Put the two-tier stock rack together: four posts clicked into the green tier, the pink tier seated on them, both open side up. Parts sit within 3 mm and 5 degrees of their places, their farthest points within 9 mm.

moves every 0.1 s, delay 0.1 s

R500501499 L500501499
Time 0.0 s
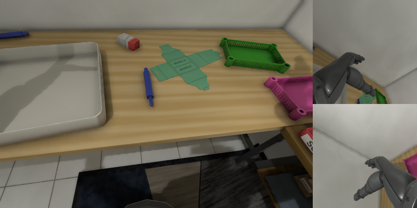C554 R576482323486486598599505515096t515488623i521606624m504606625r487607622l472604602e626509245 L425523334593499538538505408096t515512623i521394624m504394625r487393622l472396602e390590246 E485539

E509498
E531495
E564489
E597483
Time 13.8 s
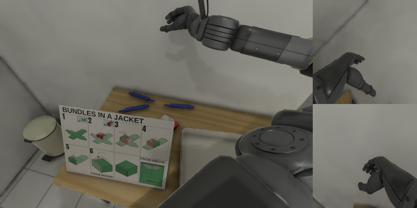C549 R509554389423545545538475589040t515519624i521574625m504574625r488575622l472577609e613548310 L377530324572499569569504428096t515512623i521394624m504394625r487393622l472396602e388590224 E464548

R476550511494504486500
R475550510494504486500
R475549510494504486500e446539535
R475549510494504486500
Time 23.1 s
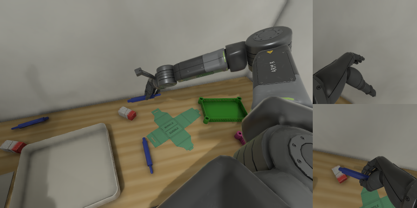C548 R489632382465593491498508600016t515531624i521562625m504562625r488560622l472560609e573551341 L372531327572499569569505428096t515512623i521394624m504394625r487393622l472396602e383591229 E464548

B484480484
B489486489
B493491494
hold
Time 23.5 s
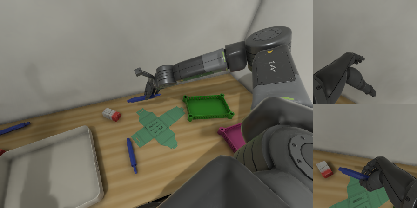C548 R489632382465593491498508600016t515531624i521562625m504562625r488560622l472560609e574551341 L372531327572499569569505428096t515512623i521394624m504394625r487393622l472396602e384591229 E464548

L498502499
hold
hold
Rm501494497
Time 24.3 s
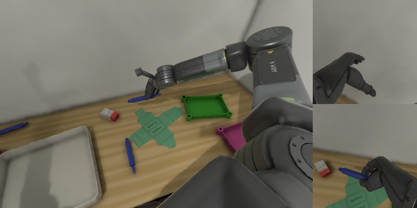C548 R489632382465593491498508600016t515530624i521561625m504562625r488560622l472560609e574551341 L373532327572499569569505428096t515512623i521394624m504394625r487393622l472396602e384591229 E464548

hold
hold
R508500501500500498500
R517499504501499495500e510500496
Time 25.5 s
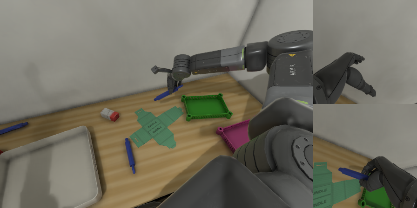C548 R525631393503600493497507600016t515530624i521561625m505562625r488560622l472560609e588551334 L373532327572499569569505428096t515512623i521394624m504394625r487393622l472396602e384591229 E464548

R553499516502498481500
R553499516501499482500r499500500
R553499516501499482500
R553499516501499481500m500494498r500499500
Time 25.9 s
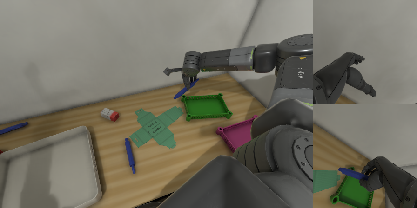C548 R545631399526597495496506600016t515530624i521561625m505562625r488560622l472560609e591552332 L373532328572499569569505428096t515512623i521394624m504394625r487393622l472396602e384591229 E464548

R552500516502498481500t499512497i500494498r501497499
R553500516502498481500t500514496
R553500515501498481500t500515495i500493497m500493497r500497499
R554501515501499481500t500516495i499492498m500492497l500498500
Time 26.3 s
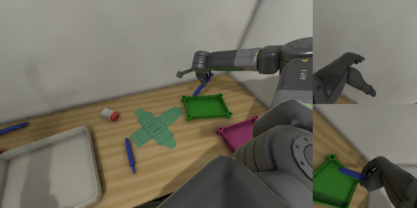C548 R567630406550587497496506600016t515530624i521561625m504562625r488560622l472560609e593553330 L373532328572499569569505428096t515512623i521394624m504394625r487393622l472396602e384591229 E464548

R551502515501499481500
R548504515502499482500
R540506512501499485500e496509502
R531507509501499489500e497508502
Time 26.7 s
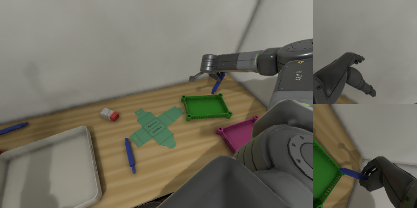C548 R589630413570571499496506600015t515531624i521561625m504562625r487559622l472558609e592554331 L373532328572499569569505428096t515512623i521394624m504394625r487393622l472396602e384591229 E464548

R519508505501499493500
R510507503501499496500t499511497i500496498m501494497r500499500
R504505500
hold
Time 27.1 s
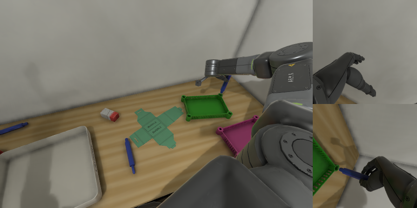C548 R598633416578562500496506600016t515531624i521561625m504562625r487559622l472558609e590557332 L373532327572499569569505428096t515512623i521394624m504394625r487393622l472396602e384591229 E464548

Rm500494498
hold
hold
hold
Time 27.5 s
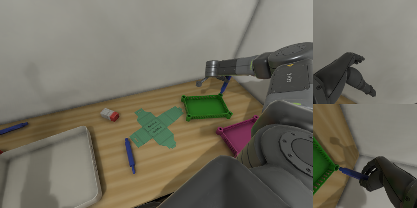C548 R599633416578562500495506600016t515530624i521561625m504562625r487559622l472558609e590557332 L373532327572499569569505428096t515512623i521394624m504394625r487393622l472396602e384591229 E464548

hold
R498499499
R497499498
hold
hold
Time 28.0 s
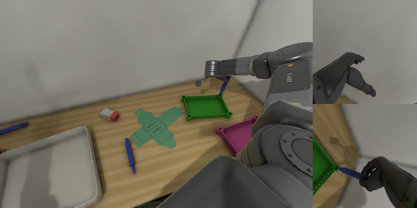C548 R598633416578562500495506600016t515530624i521561625m504562625r487559622l472558609e590557332 L373532327572499569569505428096t515512623i521394624m504394625r487393622l472396602e384591229 E464548

hold
R501502500500500499500
R501505500499500499500
R500508500498500500500
R500509500
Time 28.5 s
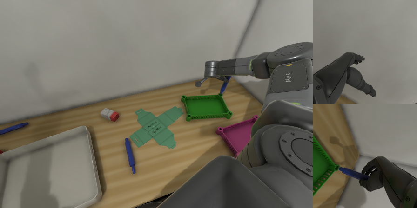C548 R599634416579562500495506600016t515530624i521561625m504562625r487559622l472558609e589558333 L373532327572499569569505428096t515512623i521394624m504394625r487393622l472396602e384591229 E464548

R501508500
R500507499
R500506499500500500500
R500506499
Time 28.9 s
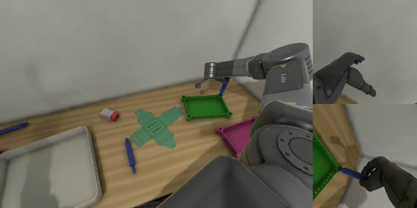C548 R599638416579562499495508600016t515530624i521561625m504562625r487559622l472558609e587559334 L373532327572499569569505428096t515512623i521394624m504394625r487393622l472396602e384591229 E464548

R500504499
R499503498
R500503498t499513496i500495499m501493497r500497499
Rt500515496i500494499
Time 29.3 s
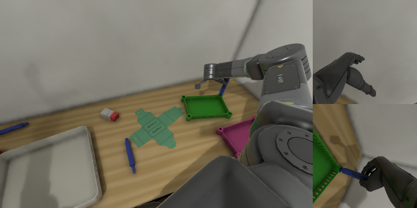C548 R599639416579562499496508600016t515530624i521561625m504562625r487559622l472558609e586559334 L373532327572499569569505428096t515512623i521394624m504394625r487393622l472396602e384591229 E464548

Rt500517495i500493498m501492497
hold
hold
R500503499t501517495i500494498
